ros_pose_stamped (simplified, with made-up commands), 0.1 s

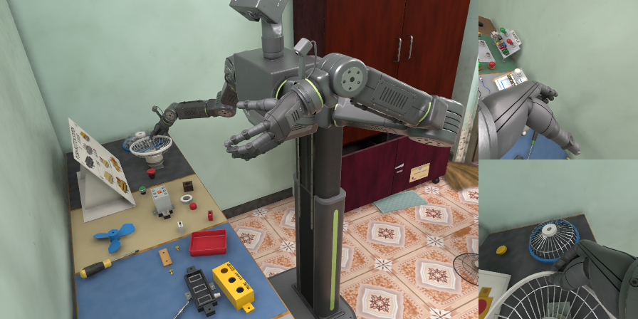R 362 -743 101, 77 0 -64, -29 -90 -34, 0, tips 13 31 104, 18 46 106, 4 42 105, -11 42 102, -24 39 92. L 355 436 615, 73 -65 -22, -57 -75 34, 81, tips 13 10 103, 18 -89 104, 3 -89 105, -11 -90 102, -24 -88 86. Base. Camera 572 1008 891, -31 -81 -49, -91 40 -9
right_pose: {position: {x: 0.3623, y: -0.7432, z: 0.1009}, orientation: {x: -0.882, y: 0.208, z: -0.412, w: 0.096}}
right_gripper: {position: 0.0000}
right_thumb: {thumb_x: 0.0130, thumb_y: 0.0313, thumb_z: 0.1040}
right_index: {index_x: 0.0183, index_y: 0.0458, index_z: 0.1064}
right_middle: {middle_x: 0.0042, middle_y: 0.0419, middle_z: 0.1046}
right_ring: {ring_x: -0.0106, ring_y: 0.0416, ring_z: 0.1015}
right_little: {little_x: -0.0235, little_y: 0.0394, little_z: 0.0917}
left_pose: {position: {x: 0.3547, y: 0.4355, z: 0.6154}, orientation: {x: 0.766, y: -0.144, z: 0.536, w: 0.324}}
left_gripper: {position: 0.0806}
left_thumb: {thumb_x: 0.0126, thumb_y: 0.0103, thumb_z: 0.1033}
left_index: {index_x: 0.0178, index_y: -0.0890, index_z: 0.1043}
left_middle: {middle_x: 0.0033, middle_y: -0.0895, middle_z: 0.1053}
left_ring: {ring_x: -0.0106, ring_y: -0.0901, ring_z: 0.1021}
left_little: {little_x: -0.0236, little_y: -0.0879, little_z: 0.0857}
base: {forward: 0.0000, left: 0.0000, turn_left: 0.000}

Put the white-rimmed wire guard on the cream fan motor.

right_pose: {position: {x: 0.3627, y: -0.7433, z: 0.1006}, orientation: {x: -0.882, y: 0.208, z: -0.412, w: 0.096}}
right_gripper: {position: 0.0020}
right_thumb: {thumb_x: 0.0130, thumb_y: 0.0304, thumb_z: 0.1029}
right_index: {index_x: 0.0182, index_y: 0.0477, index_z: 0.1054}
right_middle: {middle_x: 0.0042, middle_y: 0.0443, middle_z: 0.1045}
right_ring: {ring_x: -0.0105, ring_y: 0.0441, ring_z: 0.1015}
right_little: {little_x: -0.0235, little_y: 0.0417, little_z: 0.0917}
left_pose: {position: {x: 0.3546, y: 0.4354, z: 0.6154}, orientation: {x: 0.766, y: -0.144, z: 0.536, w: 0.324}}
base: {forward: 0.0000, left: 0.0001, turn_left: 0.000}
